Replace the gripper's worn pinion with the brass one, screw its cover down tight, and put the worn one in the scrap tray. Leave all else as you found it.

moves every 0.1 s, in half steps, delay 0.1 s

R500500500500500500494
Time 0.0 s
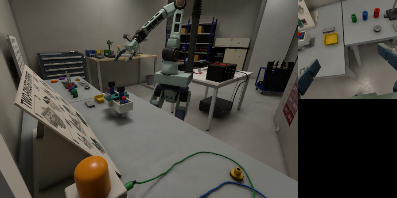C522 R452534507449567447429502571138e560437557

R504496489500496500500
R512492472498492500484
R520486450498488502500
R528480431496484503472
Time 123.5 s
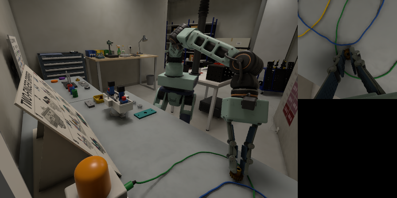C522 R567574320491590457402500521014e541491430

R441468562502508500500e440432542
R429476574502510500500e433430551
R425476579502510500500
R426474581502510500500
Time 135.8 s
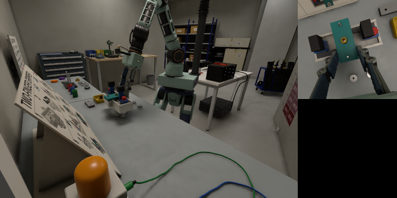C522 R474556413470592476439500579048e517441498

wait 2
R500502500
hold
R500502500500500500514
R500502500500500500513
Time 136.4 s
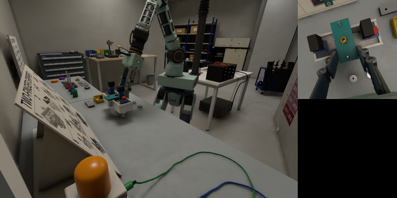C522 R474556413470592476438500579048e518441498

hold
hold
R502496500
R505478503e508494515
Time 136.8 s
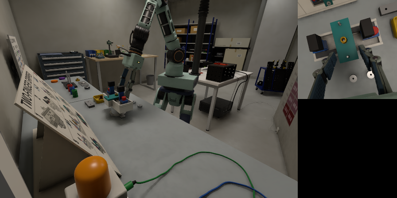C522 R474556413470592476438500579061e518441498

R514460510502500498488
R543466530509496491500
R572488543516492483484
R576524547521492478500
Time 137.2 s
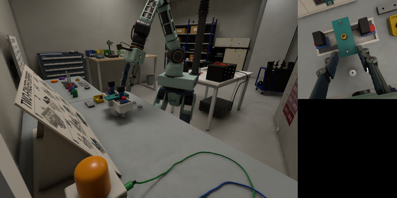C522 R481550417474594480437499578048e523438504

R565554540522494474500
R543578526522496472500
R522584513520498475500
R509572505515500481500
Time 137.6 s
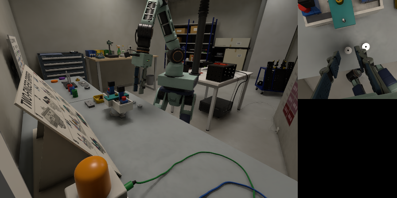C522 R492562425492600494434499575040e510445499

R502550502508500489500
R500524502503500493500
hold
hold
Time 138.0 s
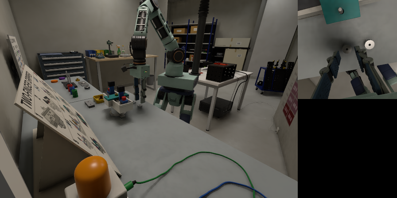C522 R493571425500600500434500575040e503449495

hold
hold
R500512500500500502503
R500526498500500502503
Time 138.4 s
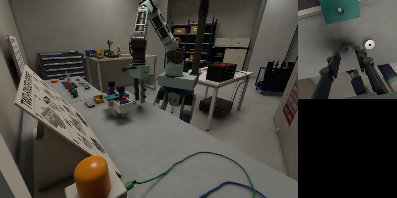C522 R493571425500600500434500575040e503449495

R500528498500500500496
R498524500
R500522500
R502520500
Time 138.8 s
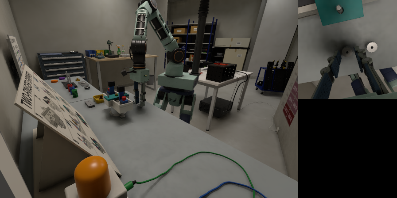C522 R493577425500600500434500575037e501452492

R500510500
hold
R500500500
R500500500500500500463
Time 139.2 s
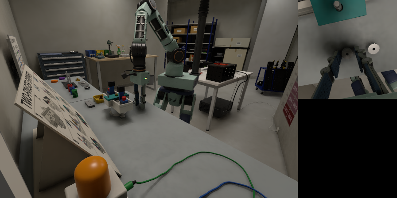C522 R493579425500600500434500575037e500453492

hold
hold
hold
hold
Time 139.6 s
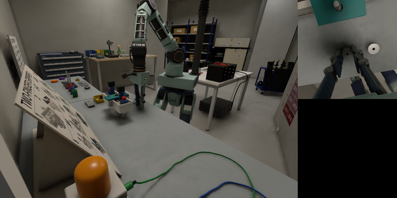C522 R493579425500600500434500575025e500453492

hold
hold
hold
R500478500
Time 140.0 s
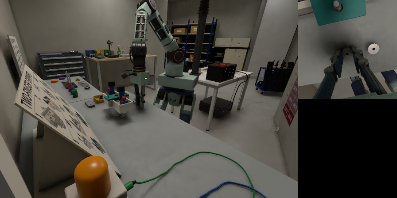C522 R493579425500600500434500575025e500453492

R500452500
R500426500500496500500
R500410498500494500500
R498400498502492500500
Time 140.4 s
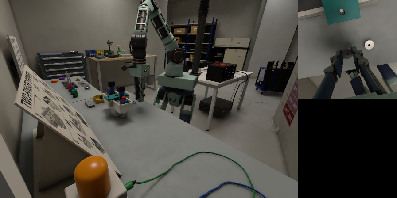C522 R493567425499600499432500574025e504449496

R493398495502490500500
R477406483502488498500
R455420471500488498500
R432452456500488498500
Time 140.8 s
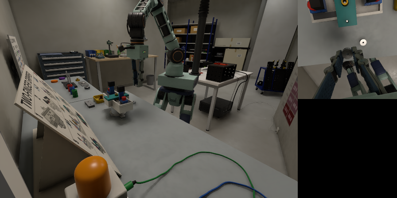C522 R487544421500600500426500568025e510444501

R419482446500490500500
R409498437500490502500
R413502439500492502500
R420502442
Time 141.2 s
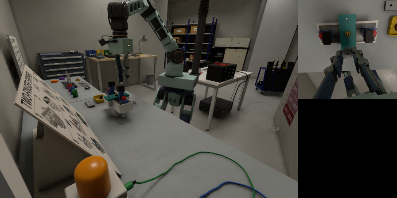C522 R472542411501600500422500563025e500452494

R429506446
R447514460
R470520476
R486514490
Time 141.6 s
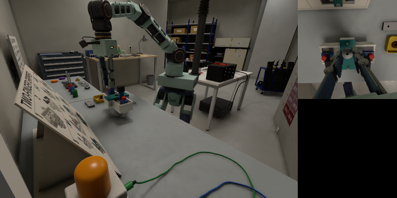C522 R458544401500600501422500562025e491465481

hold
R500500498
hold
hold
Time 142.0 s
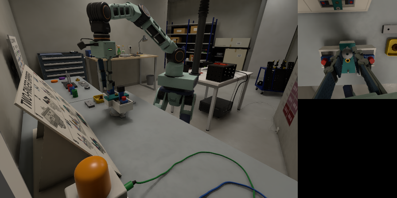C522 R457545400500600500422500562025e491466481

R500510500
R500520500
R500524500
R500522502
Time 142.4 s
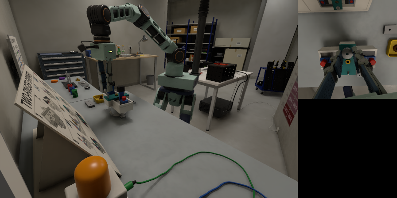C522 R457548400500600500422500562025e490467481

R500516502e490508504
R500510500
R500510500
R500512500
